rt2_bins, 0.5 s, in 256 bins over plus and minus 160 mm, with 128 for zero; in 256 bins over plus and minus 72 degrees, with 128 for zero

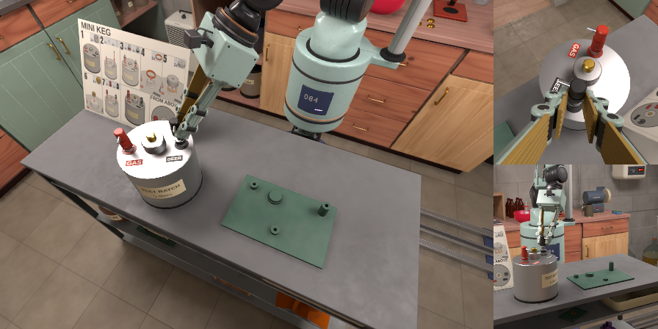R 637 -254 237, 42 -40 -82, -69 -72 0, 25. Camera 960 50 671, -53 -22 -82, -40 92 1

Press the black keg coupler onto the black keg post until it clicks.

0 128 128 118 128 128 128 232
